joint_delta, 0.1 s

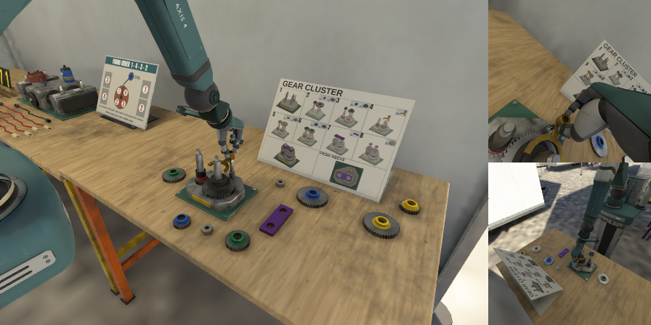R joints -7 42 116 -15 3, 593 81 132, 0 4 -100, 100 7 1, 9, tips 15 30 124, 16 62 126, 6 45 63. Torso joints 763. Base. Camera 105 -408 529, 63 57 -53, 66 -75 -2

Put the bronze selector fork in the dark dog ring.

R501523493483499491t501511497i501489496m500500500
